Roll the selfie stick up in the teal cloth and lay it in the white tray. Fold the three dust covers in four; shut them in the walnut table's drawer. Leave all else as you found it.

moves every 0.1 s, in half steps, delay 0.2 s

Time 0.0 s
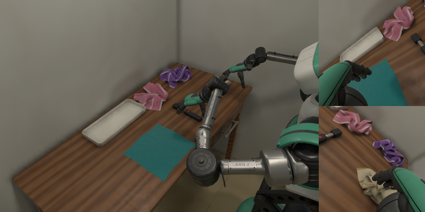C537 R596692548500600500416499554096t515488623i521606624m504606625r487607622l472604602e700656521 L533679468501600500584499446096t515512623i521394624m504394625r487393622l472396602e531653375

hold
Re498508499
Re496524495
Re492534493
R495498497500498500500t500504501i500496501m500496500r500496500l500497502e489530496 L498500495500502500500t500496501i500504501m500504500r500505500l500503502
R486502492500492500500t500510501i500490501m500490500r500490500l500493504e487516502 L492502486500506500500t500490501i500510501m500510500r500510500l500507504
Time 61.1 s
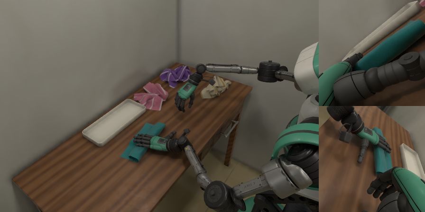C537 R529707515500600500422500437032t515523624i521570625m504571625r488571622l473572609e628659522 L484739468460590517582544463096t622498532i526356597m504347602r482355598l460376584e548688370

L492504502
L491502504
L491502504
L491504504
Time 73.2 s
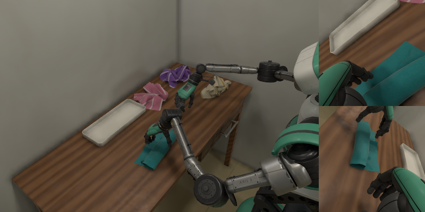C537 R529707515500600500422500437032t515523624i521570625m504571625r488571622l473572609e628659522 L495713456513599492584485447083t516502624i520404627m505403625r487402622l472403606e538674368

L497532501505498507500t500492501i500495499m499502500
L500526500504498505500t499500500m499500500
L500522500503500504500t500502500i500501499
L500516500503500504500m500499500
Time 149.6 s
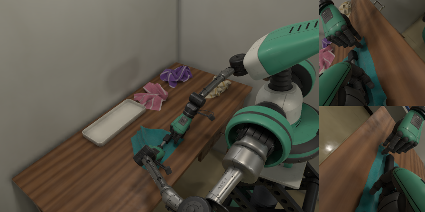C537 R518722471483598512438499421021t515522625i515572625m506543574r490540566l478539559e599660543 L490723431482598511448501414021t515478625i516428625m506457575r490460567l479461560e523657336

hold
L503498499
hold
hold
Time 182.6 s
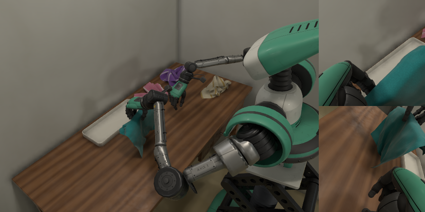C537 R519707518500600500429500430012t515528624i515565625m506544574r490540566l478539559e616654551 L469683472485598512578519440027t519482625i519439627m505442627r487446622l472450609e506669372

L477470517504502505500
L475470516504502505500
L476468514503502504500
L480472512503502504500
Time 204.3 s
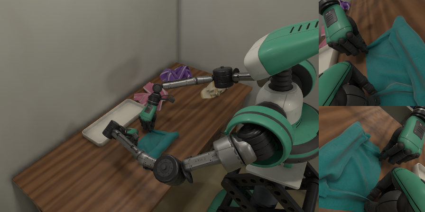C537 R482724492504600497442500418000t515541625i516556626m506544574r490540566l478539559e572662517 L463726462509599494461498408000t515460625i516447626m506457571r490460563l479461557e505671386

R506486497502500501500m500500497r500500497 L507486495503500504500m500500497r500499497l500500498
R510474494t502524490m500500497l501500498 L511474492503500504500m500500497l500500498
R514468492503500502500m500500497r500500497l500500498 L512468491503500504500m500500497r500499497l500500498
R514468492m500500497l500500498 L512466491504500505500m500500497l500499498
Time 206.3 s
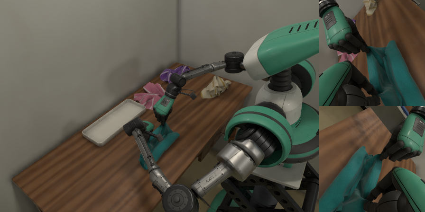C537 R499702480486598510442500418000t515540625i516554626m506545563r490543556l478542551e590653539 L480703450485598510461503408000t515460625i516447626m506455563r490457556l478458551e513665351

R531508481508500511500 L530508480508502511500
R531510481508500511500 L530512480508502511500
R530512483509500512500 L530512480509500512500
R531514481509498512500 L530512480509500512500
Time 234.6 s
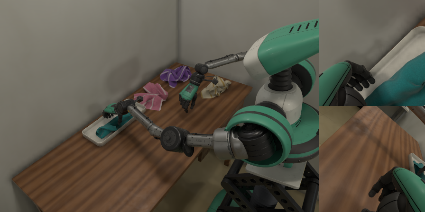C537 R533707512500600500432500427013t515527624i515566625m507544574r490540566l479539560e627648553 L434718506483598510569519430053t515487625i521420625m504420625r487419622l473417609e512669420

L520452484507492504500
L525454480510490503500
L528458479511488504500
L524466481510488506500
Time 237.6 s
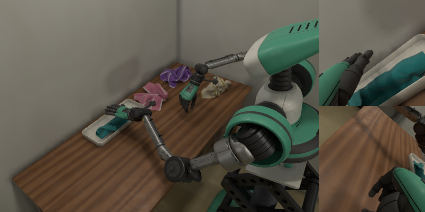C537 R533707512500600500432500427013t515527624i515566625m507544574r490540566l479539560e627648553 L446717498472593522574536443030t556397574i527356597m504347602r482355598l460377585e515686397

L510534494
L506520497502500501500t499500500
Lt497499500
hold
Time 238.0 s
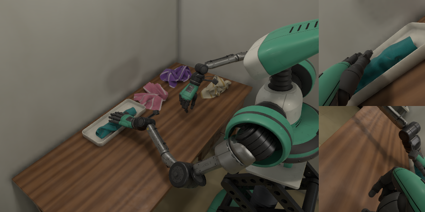C537 R533707512500600500432500427013t515527624i515566625m507544574r490540566l479539560e627648553 L449728496471593523573537443030t557396574i527356597m504347602r482355598l460377585e519690395

Lt499499500
Lt501501500
hold
L500502500t502501500
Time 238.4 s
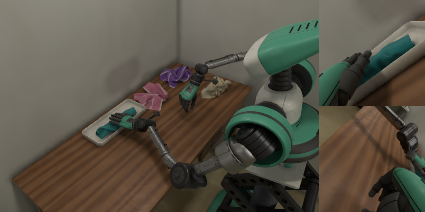C537 R533707512500600500432500427013t515527624i515566625m507544574r490540566l479539560e627648553 L449728496470592524573538443029t554395574i527356597m504347602r482355598l460377585e520691395

L500506500t500499500
L500508500t499499500
L500510500t500500499
L499510502t499500500
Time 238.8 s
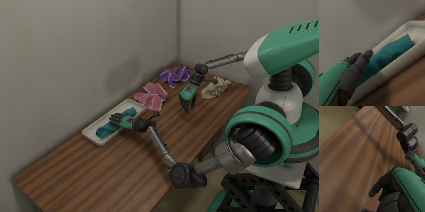C537 R533707512500600500432500427013t515527624i515566625m507544574r490540566l479539560e627648553 L449729496470592524573538443030t557397574i527356597m504347602r482355598l460377585e520691395

L499510502
L497510501
L498512499
L500510500
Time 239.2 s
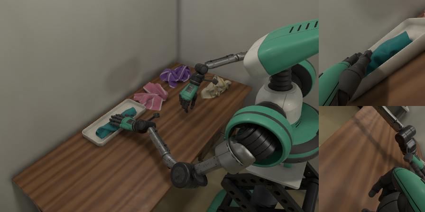C537 R533707512500600500432500427013t515527624i515566625m507544574r490540566l479539560e627648553 L449731496470592524573538443030t555396574i527356597m504347602r482355598l460377585e521691396

L499510502
L497510501
L497510501
L500512500
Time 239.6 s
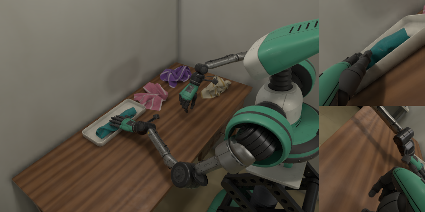C537 R533707512500600500432500427013t515527624i515566625m507544574r490540566l479539560e627648553 L449734496470592524573538443030t555396574i527356597m504347602r482355598l460377585e521692396

L500500500500500500500i500501501m501501501
Li500502502
hold
hold
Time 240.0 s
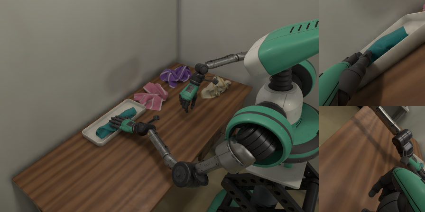C537 R533707512500600500432500427013t515527624i515566625m507544574r490540566l479539560e627648553 L449735497469592524573539444031t555396574i527355596m504346601r482354596l460377585e522692397

Li500502502
Lr500501501
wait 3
L497502501
L493504505
L492504507
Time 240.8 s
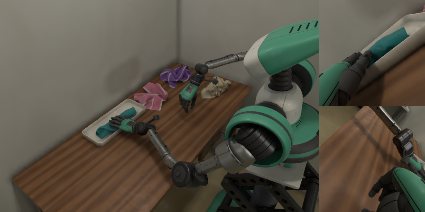C537 R533707512500600500432500427013t515527624i515566625m507544574r490540566l479539560e627648553 L448734497469592524573539444030t555396574i527357596m505347602r482355597l460377585e521692397

L491504508
L489502508
L489502508i500502503
L491502508r500501501
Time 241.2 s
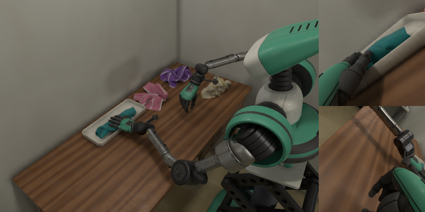C537 R533707512500600500432500427013t515527624i515566625m507544574r490540566l479539560e627648553 L447735498469592524573539444030t555396574i527356596m505347602r482355597l460377585e521691399

L491502508
L489502508i500501501
L489502508r500499499l500501501
L489504508
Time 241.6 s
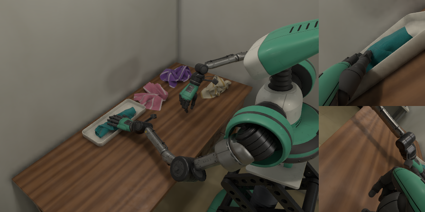C537 R533707512500600500432500427013t515527624i515566625m507544574r490540566l479539560e627648553 L445735500469592524573539443029t555396574i527357598m505347602r482356598l460376584e520690402

L491504508499500497500i500499499
L490502506
L489504508i500499499l500502502
L489504508
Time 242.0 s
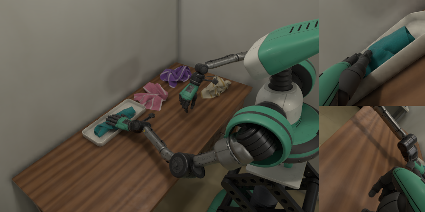C537 R533707512500600500432500427013t515527624i515566625m507544574r490540566l479539560e627648553 L442735502470592524573539443029t555396574i527357598m505347602r482355597l460376584e519688406

L491504508t501500501
L491504508
L489504508
L489506508t501501501l500502503
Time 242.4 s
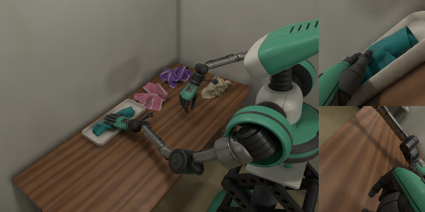C537 R533707512500600500432500427013t515527624i515566625m507544574r490540566l479539560e627648553 L440735503470592524573539443029t556396574i527357597m505347602r482355597l460377584e519686408

L491506508t500500501
L493504505l500503503
Lt501501501
Lt499500501
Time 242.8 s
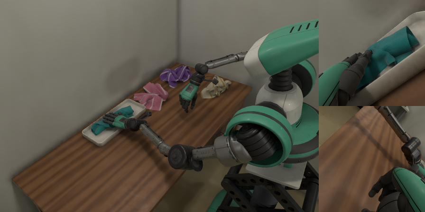C537 R533707512500600500432500427013t515527624i515566625m507544574r490540566l479539560e627648553 L438735505470592524573539443029t556396574i527357597m505347602r482355597l460376584e518684412

Lt501501501
Ll500503503
L501496498
L501484498
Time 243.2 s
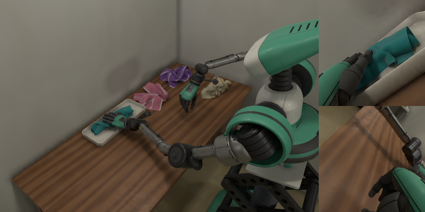C537 R533707512500600500432500427013t515527624i515566625m507544574r490540566l479539560e627648553 L438735505469592524573539443030t556396575i527357597m505347602r482355597l460377585e518684412

L501466498t499499500
L501448494498502499500l500499500
L502440485496506495500t500500499l500498499
L504440477493508492500l500498498
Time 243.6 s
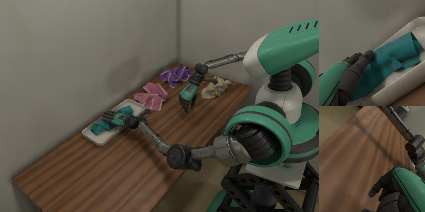C537 R533707512500600500432500427013t515527624i515566625m507544574r490540566l479539560e627649553 L438730505470593524573538443030t557397575i527357597m505347602r482355597l460380587e517684411

L503440470492510491500t500500499
L503442465490512490500
L504442464489512487500t499499500
L505444462489512487500
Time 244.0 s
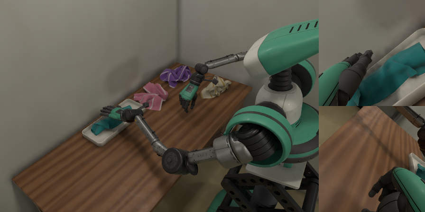C537 R533707512500600500432500427013t515527624i515566625m507544574r490540566l479539560e627648553 L438718499477595520571531437030t556397574i527357597m505347602r482355597l460378586e513681403

L503448465491512488500
L502458471492510491500
L502470480494506494500t501500500
L501484489497504496500
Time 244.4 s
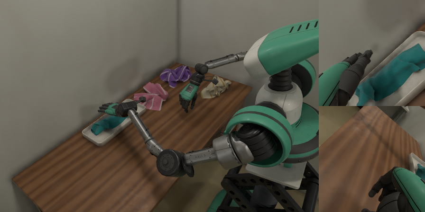C537 R533707512500600500432500427013t515527624i515566625m507544574r490540566l479539560e627648553 L440706491487598514567520429029t556396574i527357597m505347602r482355597l460377585e508675397

L500492496
Lt499500500
hold
hold
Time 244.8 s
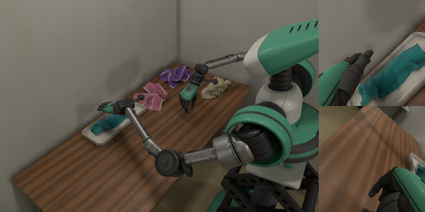C537 R533707512500600500432500427013t515527624i515566625m507544574r490540566l479539560e627648553 L440703489489599513566517426030t557397574i527357597m505347602r482355597l460377585e507673396

Lt497499501
Lt510508505i499506507m499503504r500501501
Lt522533521i497514514m499515513r501508508l501502502
Lt513563538i495528522m499531519r503518516l504507508
Lt478586544i496528518m500535517r504523517l509514514
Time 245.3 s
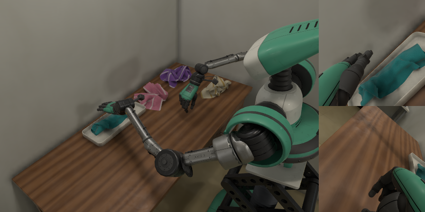C537 R533707512500600500432500427013t515527624i515566625m507544574r490540566l479539560e627648553 L440703489489599513566517427030t557397576i527358599m505348603r482355597l460377585e507673396

Lt444581531i497521512m500531510r504527515l510514513
Li499512505r502517508l507509507
Lt470530499r501513505l503505504
Lt490514496l501503502
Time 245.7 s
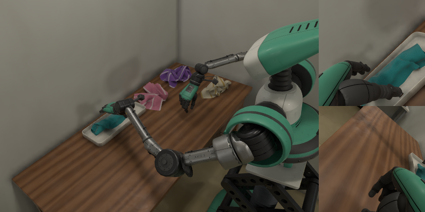C537 R533707512500600500432500427013t515527624i515566625m507544574r490540566l479539560e627648553 L440703489489599513566517427081t549483624i522389622m504386624r486380617l469389598e507673396

Lt493507498
Ll501501501
Lt497500500
hold
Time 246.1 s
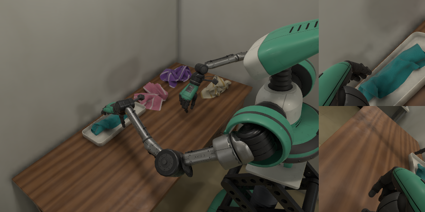C537 R533707512500600500432500427013t515527624i515566625m507544574r490540566l479539560e627648553 L440703489489599513566517427096t518512623i521394624m504394625r487393621l471396602e507673396

B503500500
B510500500
L499500502 B519500500
B524500500
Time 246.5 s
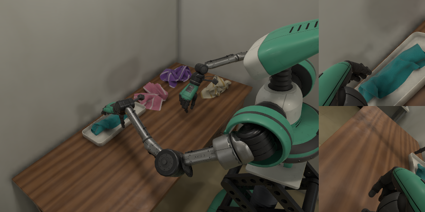C537 R533707512500600500432500427013t515527624i515566625m507544574r490540566l479539560e627648553 L440703489489599513566517427096t515512623i521394624m504394625r487393621l472396602e506673396

B525500500
B520500500
B512500500
hold
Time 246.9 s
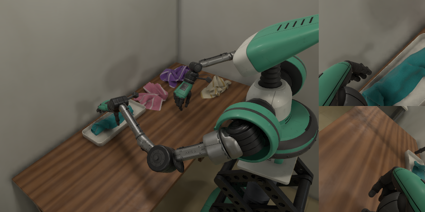C537 R524708518500600500432500427013t515527624i515566625m507544574r490540566l479539560e619649558 L431704495489599513566517427096t515512623i521394624m504394625r487393621l472396602e499673401

hold
hold
hold
hold
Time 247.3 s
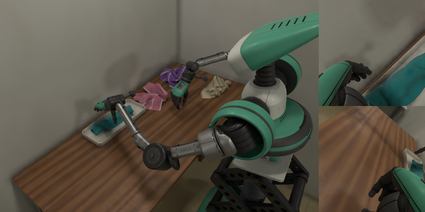C537 R522707519500600500432500427013t515527624i515566625m507544574r490540566l479539560e617648560 L429703496489599513566517427096t515512623i521394624m504394625r487393621l472396602e496673403

hold
hold
hold
hold
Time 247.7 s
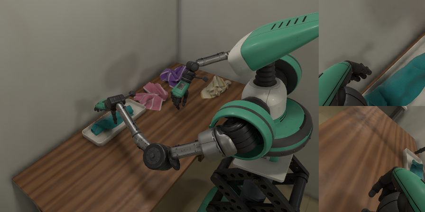C537 R522708519500600500432500427013t515527624i515566625m507544574r490540566l479539560e617648560 L429703496489599513566517427096t515512623i521394624m504394625r487393621l472396602e496673403

hold
hold
hold
hold
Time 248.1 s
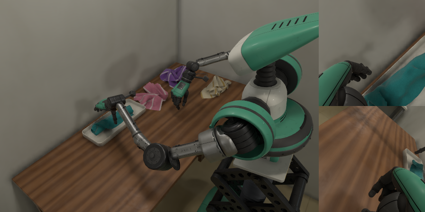C537 R522707519500600500432500427013t515527624i515566625m507544574r490540566l479539560e617648560 L429703496489599513566517427096t515512623i521394624m504394625r487393621l472396602e496673403

hold
L500502504t500493502i500508502m500503500r500503500l500502501
L500504509t500487502i500513502m500508500r500509500l501506503
L498506515500498500500t500485501i500516501m500512500r500512500l501508504
L496508519498498499500t500489500i500512500m500512500r500512500
L494510522498498499500t500491499i500510500m500512500r500512500l500505503
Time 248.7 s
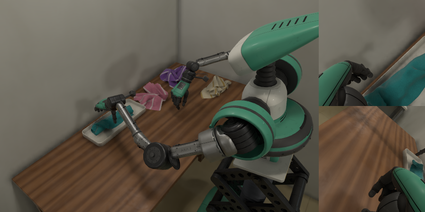C537 R522707519500600500432500427013t515527624i515566625m507544574r490540566l479539560e617648560 L429704498489599513566517427086t515503625i521405626m504399625r487399622l472400604e496673404

L495512525t500489500i500510500m500512500r500512500l500507503
L495512525500496500500t500494500i500504500m500512500r500512500l500509503
L495512525t500495500i500505500m500505500r500505500l500512501
L494512527498498499500t500497500m500505500r500504500l500505500
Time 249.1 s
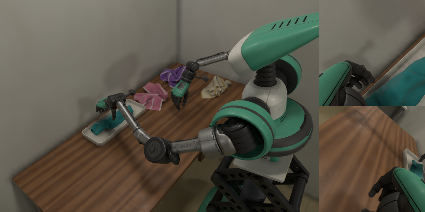C537 R522707519500600500432500427013t515527624i515566625m507544574r490540566l479539560e617648560 L428707503490599512568516428056t515489625i521419626m504417625r487417622l473410609e497672411

L494512527498498499500l500503499
L495510525i500502500m500502500l500502500
L495508520500496500500t500490499i500505499m500503499
L498508515t500499500i500501500m500501500
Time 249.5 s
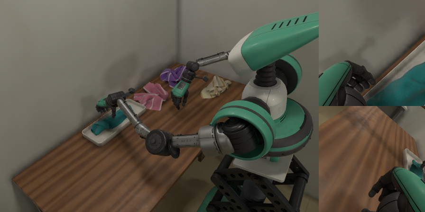C537 R522707519500600500432500427013t515527624i515566625m507544574r490540566l479539560e617648560 L427709508490599511569514429050t515486625i521422626m504421625r488420622l473417609e498670417

L499504511i500498500m500499500
L499502506m500499500
hold
hold
